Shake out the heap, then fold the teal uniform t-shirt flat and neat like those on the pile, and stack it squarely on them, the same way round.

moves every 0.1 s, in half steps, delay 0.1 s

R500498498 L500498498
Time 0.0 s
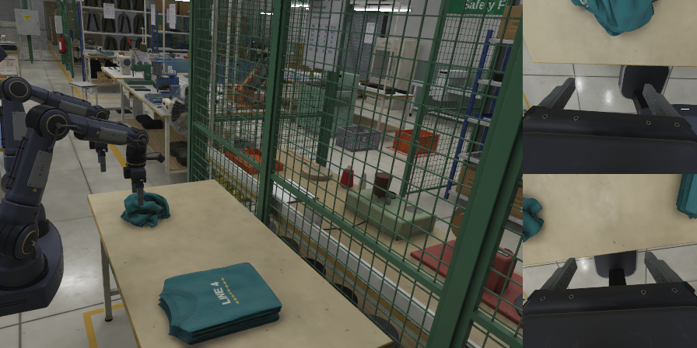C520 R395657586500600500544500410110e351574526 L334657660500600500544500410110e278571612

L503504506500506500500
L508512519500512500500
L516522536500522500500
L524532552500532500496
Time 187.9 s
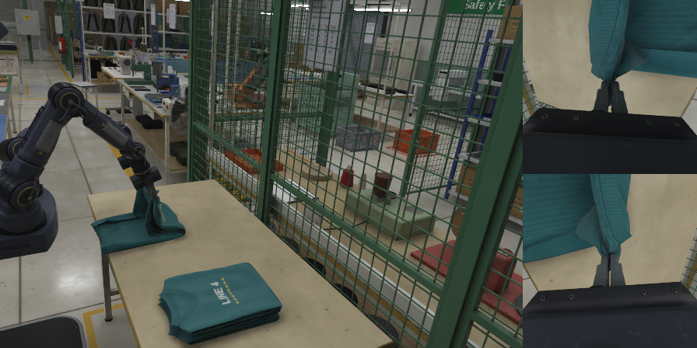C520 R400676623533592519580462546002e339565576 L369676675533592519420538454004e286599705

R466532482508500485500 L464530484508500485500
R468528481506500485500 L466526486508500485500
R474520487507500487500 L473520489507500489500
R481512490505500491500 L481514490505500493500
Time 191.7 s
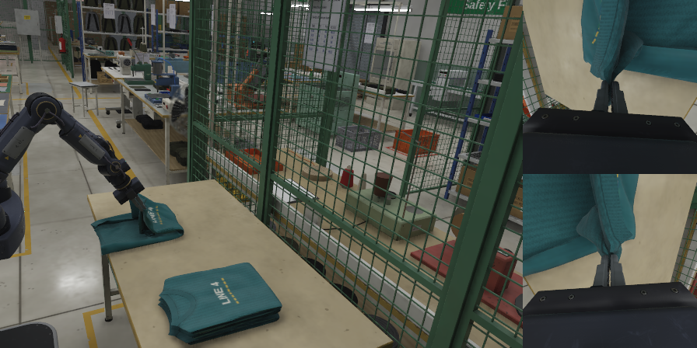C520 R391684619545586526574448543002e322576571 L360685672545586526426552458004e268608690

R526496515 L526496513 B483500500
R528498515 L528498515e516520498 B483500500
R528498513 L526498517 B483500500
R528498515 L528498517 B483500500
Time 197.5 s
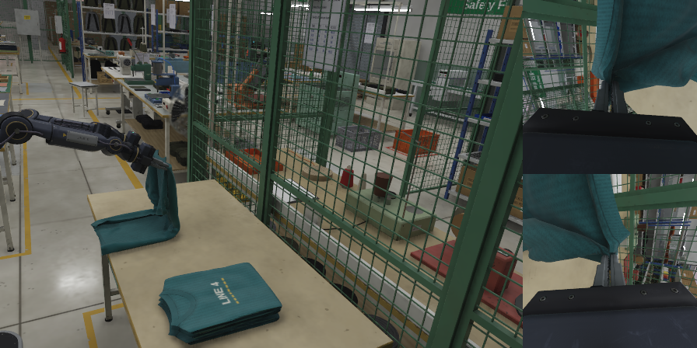C520 R413640629577545544539411523002e306589560 L384644681577546544460589478004e260612659

hold
hold
hold
hold
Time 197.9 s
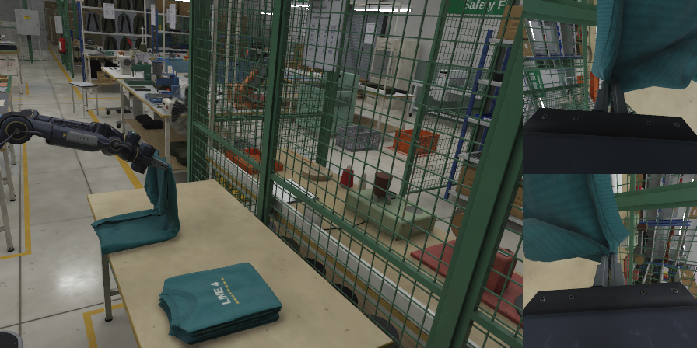C520 R413640629577545544539411523002e306589560 L384644681577546544460589478004e260612659

hold
hold
hold
hold
hold
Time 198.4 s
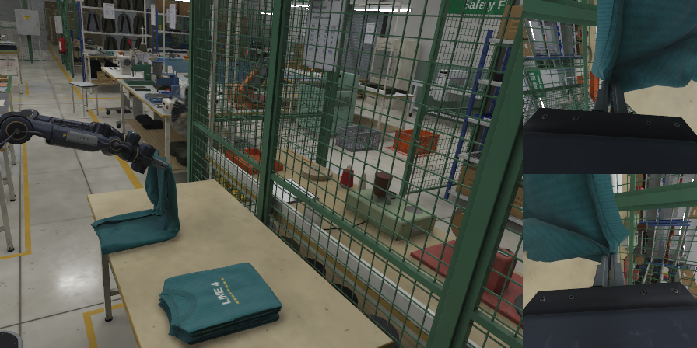C520 R413640629577545544539411523002e306589560 L384644681577546544460589478004e260612659

hold
hold
hold
hold
hold
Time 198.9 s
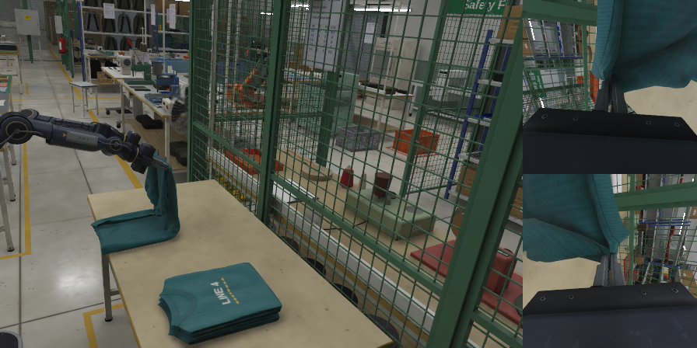C520 R413640629577545544539411523002e306589560 L384644681577546544460589478004e260612659

hold
hold
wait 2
R487506493 L487504493
R477514489 L477512489
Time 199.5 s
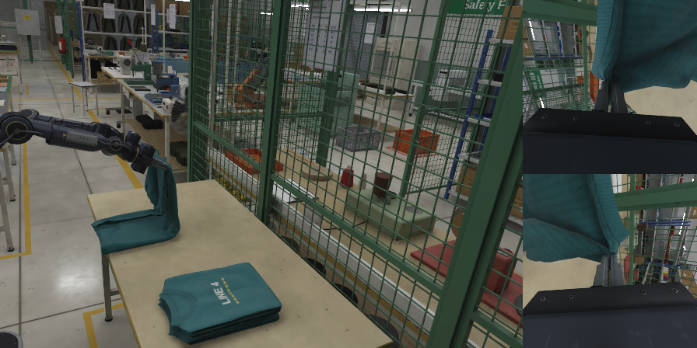C520 R412641628577546544540411523002e305589560 L383644680577546544460589477004e259611660

R466520482500500502500 L466520486500500500500
R457528479498500504500 L460528480498498502500
R453534477 L457532479498500502500e476498521
R453536477498502502500 L455534479498500504500e476500521
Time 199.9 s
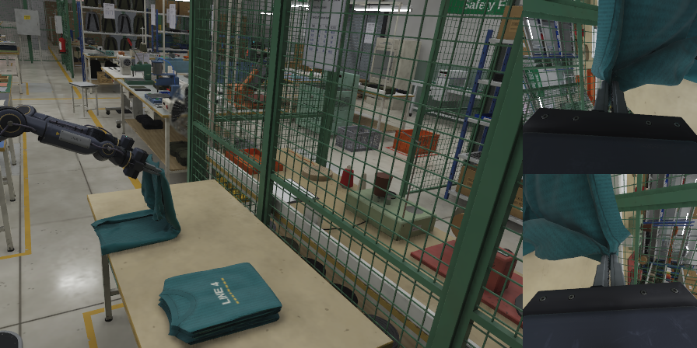C520 R404647624576547544541412523002e298584562 L375650677577547544459588477004e253609664

R455534479498502502500 L458534481e482500516
R455538477498500502500 L457534479498500502500e482500516
R457538477498500502500 L457536479e482504516
R457540479 L459536478e483506514
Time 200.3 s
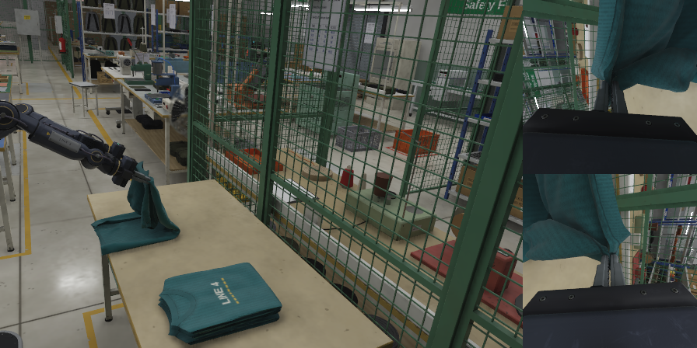C520 R394655620576549543543413524002e291582567 L366658673576549543458587476004e248609668

R459540478 L462538480e487510513
R459540478 L462538480e487512513
R459540478 L462538480e489514513
R459544478 L462540480e489516513
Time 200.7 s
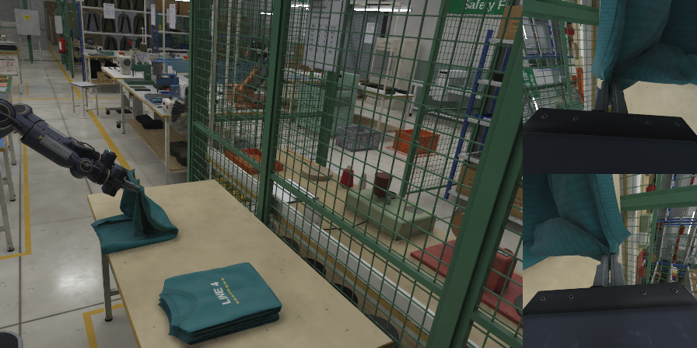C520 R385665616576550543543413524002e285583572 L357667669576549543458587476004e245611671

R462542480 L462540480e491518513
R462542480 L464542480e493522513
R463542478e492516517 L464540480e493524511
R463542478e494518517 L466540482e493524511
